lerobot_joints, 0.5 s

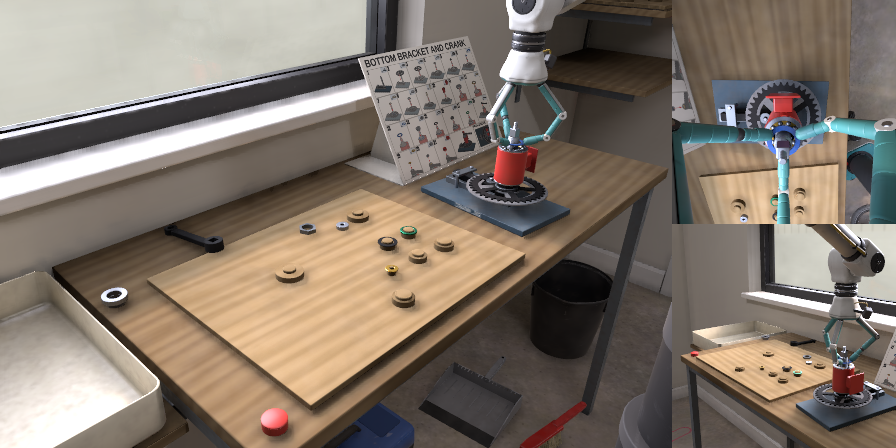R joints 60 106 -96 84 -77 57 33, 237 -693 123, 0 0 -100, -50 86 0, 34, tips 0 -23 166, 21 12 167, -21 12 167. Torso joints 502. Base. Camera 168 462 532, 32 -83 -46, -93 -36 0
{"j1.pos": 60.3, "j2.pos": 106.2, "j3.pos": -95.8, "j4.pos": 83.9, "j5.pos": -76.9, "j6.pos": 57.0, "j7.pos": 33.3, "grip.pos": 20, "thumb_x.pos": 0.0, "thumb_y.pos": -22.7, "thumb_z.pos": 166.1, "index_x.pos": 20.8, "index_y.pos": 11.7, "index_z.pos": 166.8, "middle_x.pos": -21.1, "middle_y.pos": 11.7, "middle_z.pos": 166.7, "t1.pos": 501.9, "forward.pos": 0.0, "left.pos": 0.0, "turn_left.pos": 0.0}

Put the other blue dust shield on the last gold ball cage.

{"j1.pos": 60.0, "j2.pos": 105.7, "j3.pos": -96.7, "j4.pos": 83.5, "j5.pos": -76.6, "j6.pos": 55.7, "j7.pos": 33.2, "grip.pos": 17, "thumb_x.pos": 0.0, "thumb_y.pos": -21.5, "thumb_z.pos": 165.7, "index_x.pos": 18.8, "index_y.pos": 10.6, "index_z.pos": 165.8, "middle_x.pos": -19.4, "middle_y.pos": 10.3, "middle_z.pos": 165.9, "t1.pos": 501.9, "forward.pos": 0.1, "left.pos": 0.0, "turn_left.pos": 0.0}
